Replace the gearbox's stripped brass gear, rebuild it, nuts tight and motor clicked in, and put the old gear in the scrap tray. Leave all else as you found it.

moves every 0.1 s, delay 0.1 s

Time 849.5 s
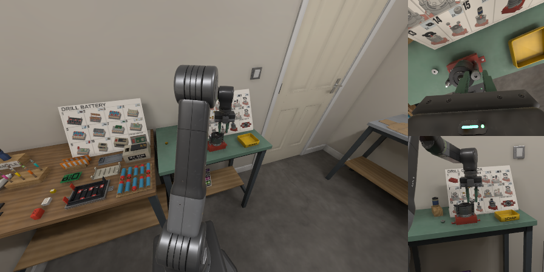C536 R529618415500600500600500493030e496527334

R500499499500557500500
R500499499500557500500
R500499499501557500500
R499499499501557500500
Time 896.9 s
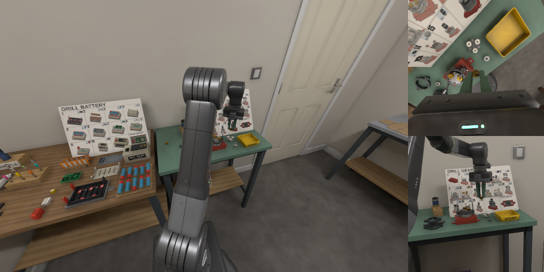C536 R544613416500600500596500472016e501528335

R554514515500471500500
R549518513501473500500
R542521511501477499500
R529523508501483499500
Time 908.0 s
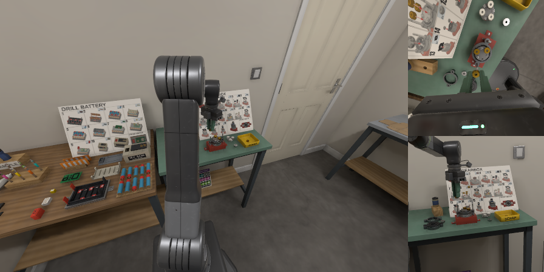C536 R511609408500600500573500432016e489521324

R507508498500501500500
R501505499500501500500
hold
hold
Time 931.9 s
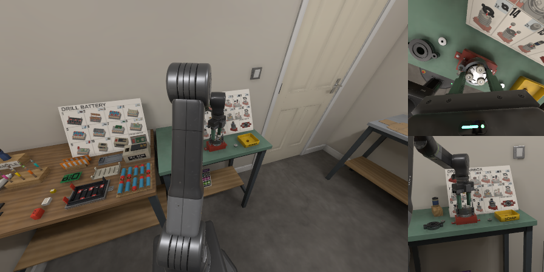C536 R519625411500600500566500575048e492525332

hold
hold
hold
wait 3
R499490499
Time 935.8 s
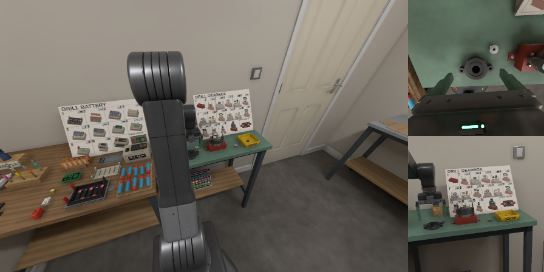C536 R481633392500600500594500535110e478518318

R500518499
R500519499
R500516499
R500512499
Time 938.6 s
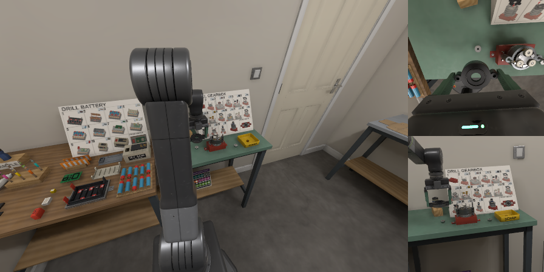C536 R492615397500600500594501534096e482517313

R541476521
R542483521501501500500
R541489520501501500500
R535496517
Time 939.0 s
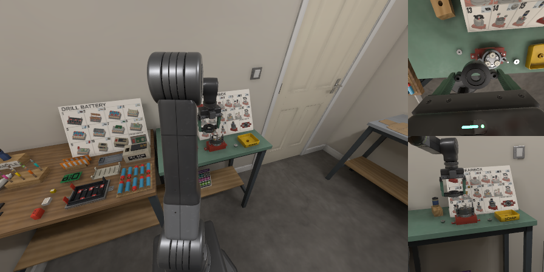C536 R509606406499600500595501532096e487519319

R527502513500501499500
R515507507
R505509502
R500505499
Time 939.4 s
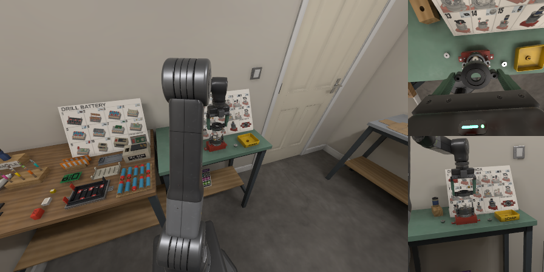C536 R519608411500600500595500531096e491522326

hold
hold
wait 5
R499505499
R499512499
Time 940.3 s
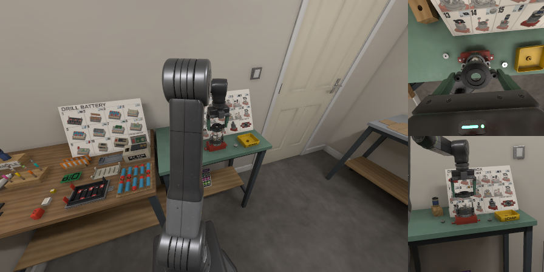C536 R519609411500600500595500531096e492522327

R499515499
R499513498
R500510498
R500507498
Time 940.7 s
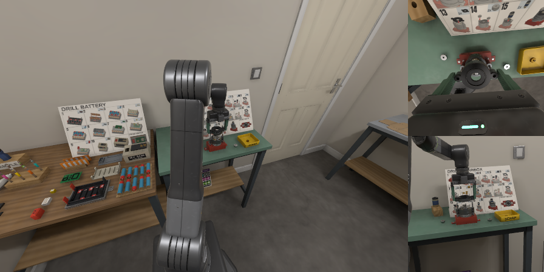C536 R519615411500600500595500531096e492523328

R500505499500497500500
R499504499500494500500
R499504499
R499504499500499500500
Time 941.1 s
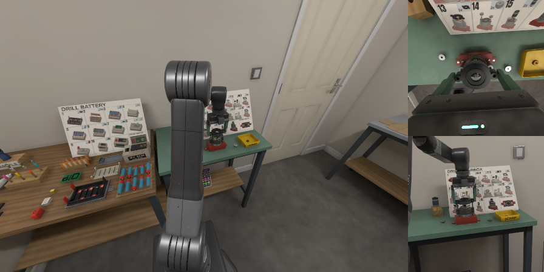C536 R519618411500600500594500535096e492524329

R500503499500502500500
R500501499500504500500
R500501499501505500500
R499500499501505500500
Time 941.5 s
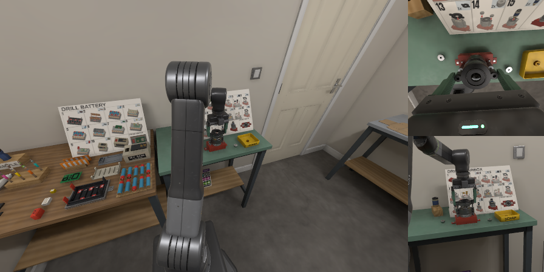C536 R519619411500600500594500533096e492524330

R499499499500505500500
R499499499500504500500
R500499499500500500500
R500499498500496500500
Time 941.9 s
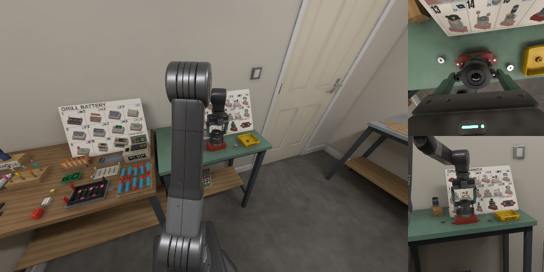C536 R519620411500600500596500527096e492524330

hold
hold
hold
R500500499
R500502499
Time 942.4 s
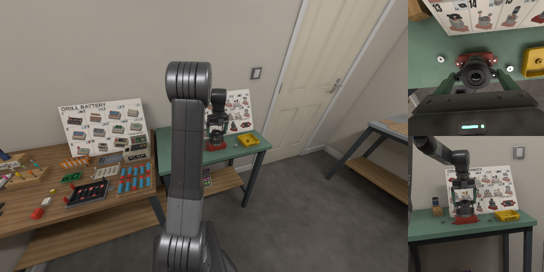C536 R519620411500600500595500530096e492524330

R500504499
R499504499
R499504499
R499503499
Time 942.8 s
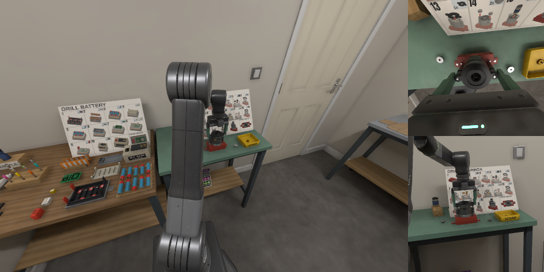C536 R519622411500600500595500530096e492525331

R500503499
R500503499
hold
hold
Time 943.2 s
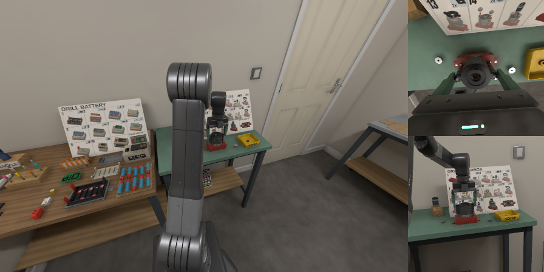C536 R519624411500600500595500530096e492525332

hold
R499500499500499500514
hold
hold
hold
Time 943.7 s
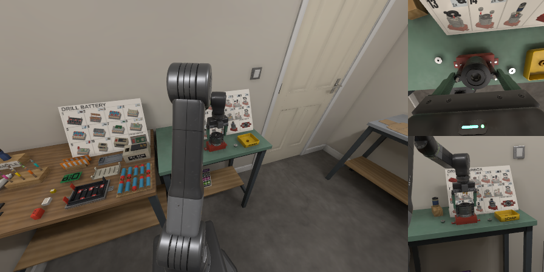C536 R519624411500600500595500531107e492525332

hold
R500499498
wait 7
R499490498
R499481498
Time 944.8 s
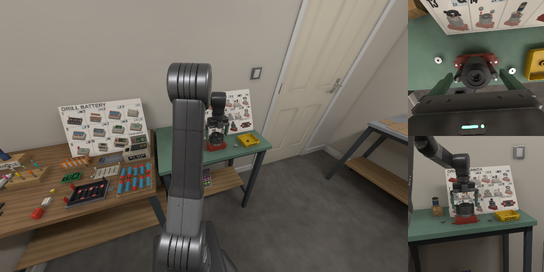C536 R519624411500600500595500531110e492525332

R499475499
R501476499500499500500
R507480499500493500500
R515486500501485500460
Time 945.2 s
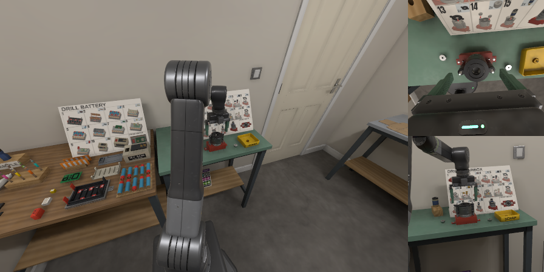C536 R519616411500600500595500532110e492523329

R527494500500472500460
R538502501500461500460
R546512501500454500500
R549521501500451499460
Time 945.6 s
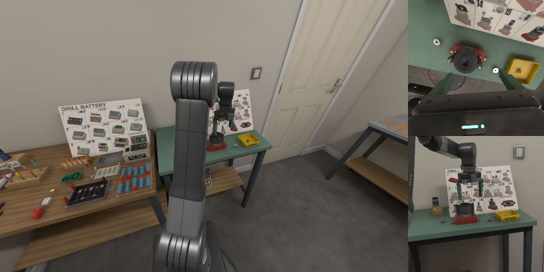C536 R530613411499600500576501565098e496525330

R542528500501457499464
R532533500501466500500
R520533499500478500500
R511530499500488499500
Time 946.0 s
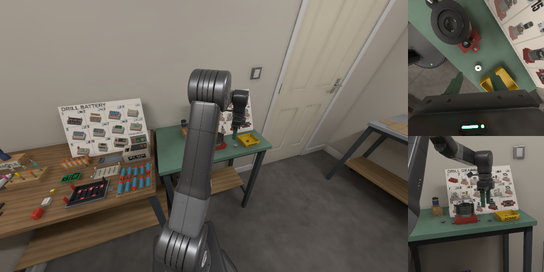C536 R548624412499600500524500597051e505530337

R503522499501495499500
R500514499
R499506499
R499502499
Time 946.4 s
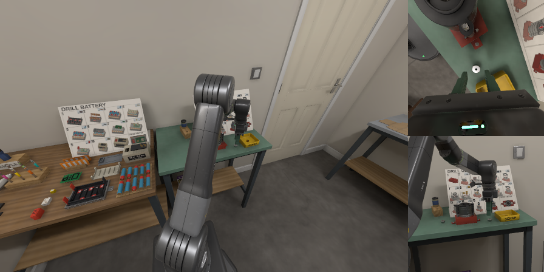C536 R551634412500600500513500599040e508534341

hold
hold
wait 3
R500504499
R500510499
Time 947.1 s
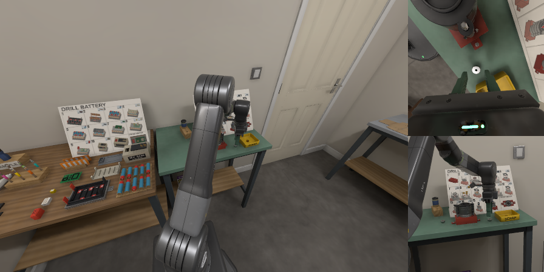C536 R551635412500600500513500599040e508534341

R500514499
R499514499
R499512499
R499509499
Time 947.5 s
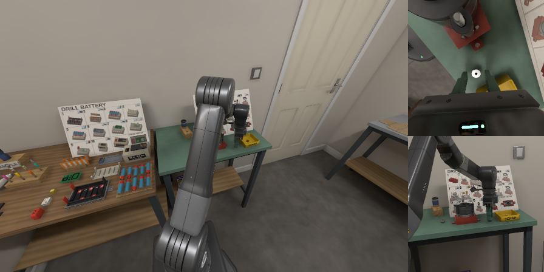C536 R551641412500600500513500599040e509536343

R500504499
hold
hold
R499499499500500500460
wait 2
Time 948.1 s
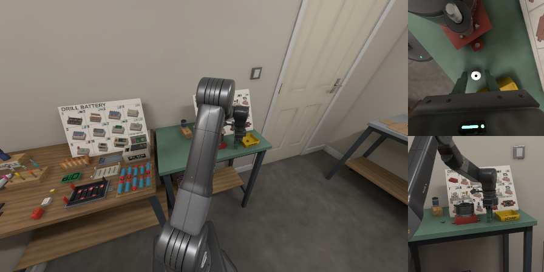C536 R551643412500600500513500599040e509536344

hold
hold
hold
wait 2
R499491499500499500500
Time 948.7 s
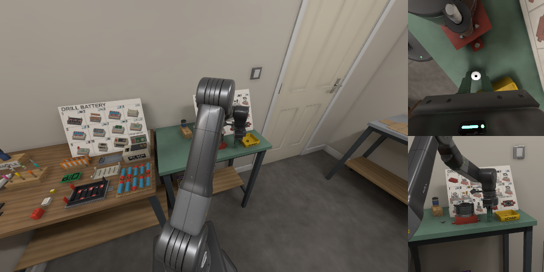C536 R551643412500600500513500599021e509536344

R498480499500498500500
R495467499500493500500
R490459500500486500500
R483452501500473500500
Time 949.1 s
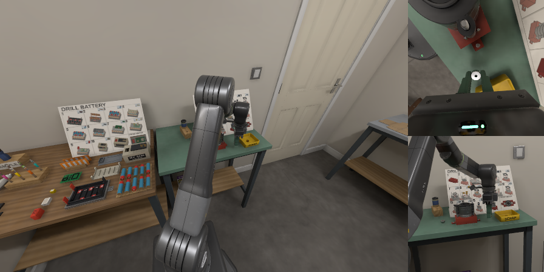C536 R550636412500600500509500600021e508534341

R476450501500462500500
R471453501500455500500
R470459501500453500500
R472469502500456500500
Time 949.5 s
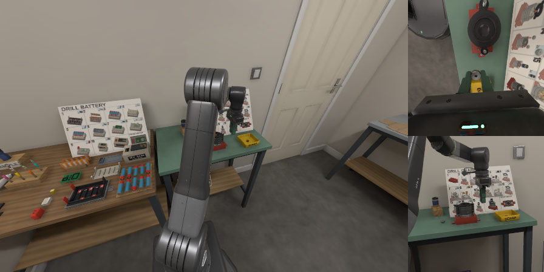C536 R541616413500600500459500591021e501528334

R476477501500462500500
R480486501500470500500
R486494500500477500500
R491502500500487500500
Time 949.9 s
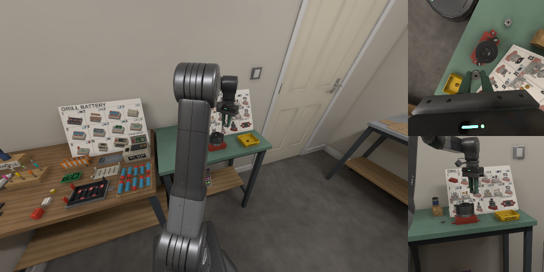C536 R531606414500600500416500555021e496525331

R496506499500495500500
R499505499
hold
hold
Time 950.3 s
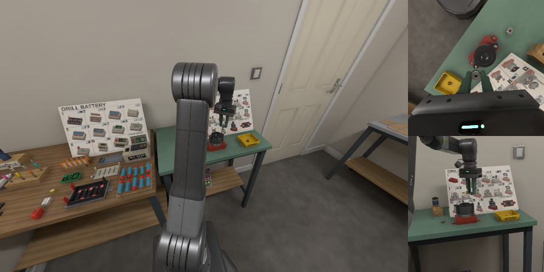C536 R528608414500600500410500544021e495525331

hold
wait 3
R500506499
R500514499
R500517499
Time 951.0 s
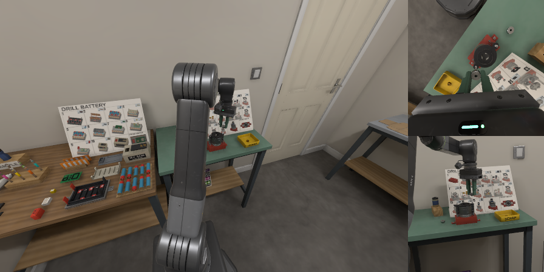C536 R529610414500600500410500544021e496525331

R499514499
R499511498
R499509498
R500507499
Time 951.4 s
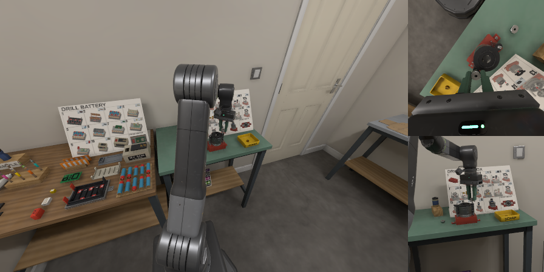C536 R529616414500600500410500544021e496526333

R500506499
hold
hold
R499500499500524500500
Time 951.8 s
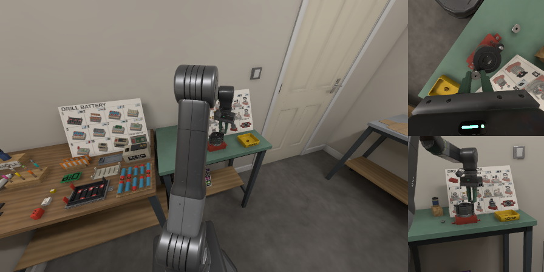C536 R529618414500600500410500544021e496527334

R499500499501549500500
R499500499501559500500
R499500499500560500500
R499500499500560500500
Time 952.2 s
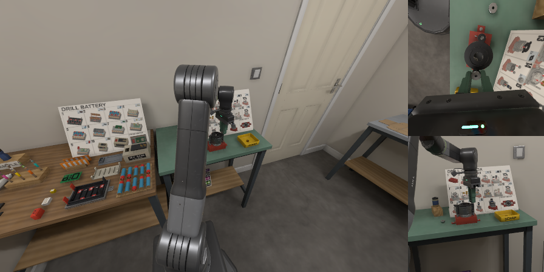C536 R529618414500600500457500590021e496527334

R499500499500560500500
R499500499500560500500
R499500499500560500500
R499500499501560500500
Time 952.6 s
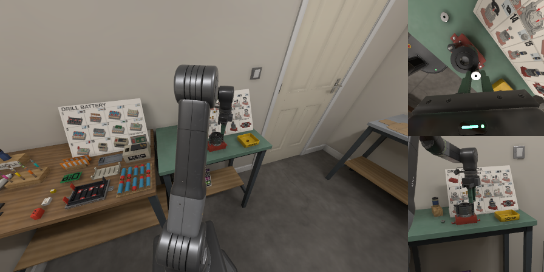C536 R529618414500600500543500590021e496527334

R499500500501561500500
R499500500500561500500
R499500500500560500500
R500500500501560500500
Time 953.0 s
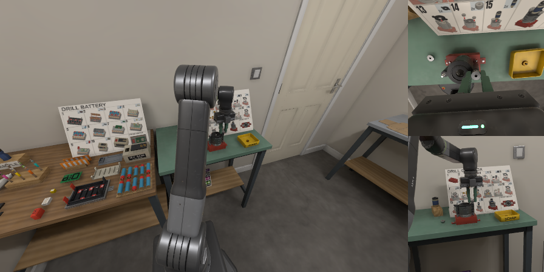C536 R529618414500600500597500523021e496527334

R500500499501560500500
R500500499500560500500
R500500499500560500500
R500500499500560500500
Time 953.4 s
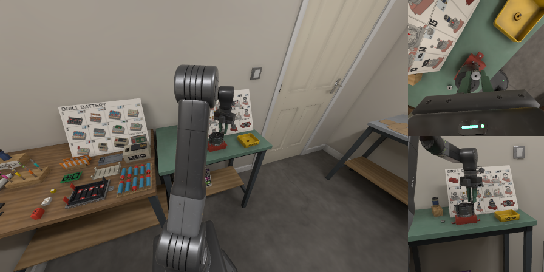C536 R529618414500600500580500440021e496527334

R500500499500560500500
R500500499500560500500
R500500499500561500500
R500500499500561500500
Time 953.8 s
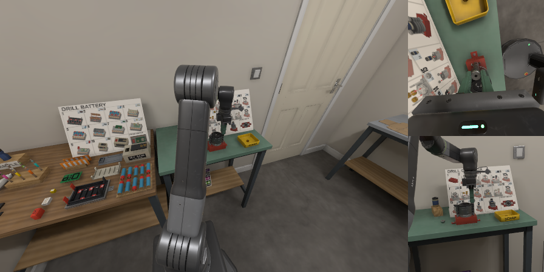C536 R529618414500600500504500400021e496527334

R500500499500560500500
R500500499500560500500
R500500498500560500500
R500500498500560500500
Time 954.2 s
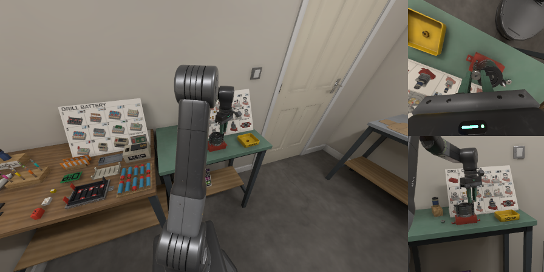C536 R529618414500600500425500434021e496527334

R500500498500556500510
R500500498500536500509
R500500498500514500500
hold
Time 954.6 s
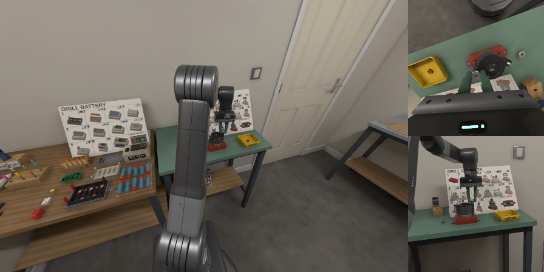C536 R529618414500600500400500493021e496527334

hold
hold
R499498499500496500500
R499498499500476500500
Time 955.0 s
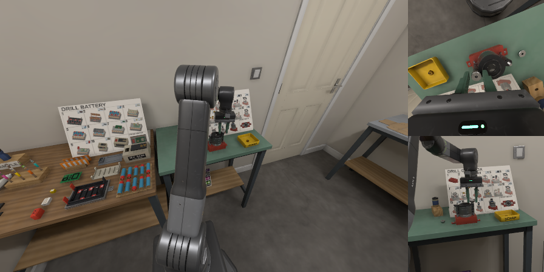C536 R529618414500600500400500493030e496527334

R499499499500455500500
R500499499500445500500
R500499499501443500500
R499499498501442500500
